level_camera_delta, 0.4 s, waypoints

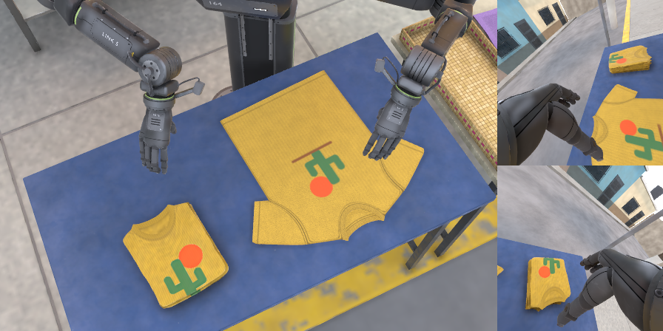R -222 1117 587, 0 100 0, -20 0 -98, 81, tips 13 -10 103, 18 89 104, 3 90 105, -11 90 102, -24 88 86. L 242 1171 645, -19 98 11, 36 -3 93, 81, tips 13 10 103, 18 -89 104, 3 -90 105, -11 -90 102, -24 -88 86. Base. Camera 2268, -4 90 44, 100 4 0

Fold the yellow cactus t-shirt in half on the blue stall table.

R500500500500500500500 L420635443496541519500 B500500500
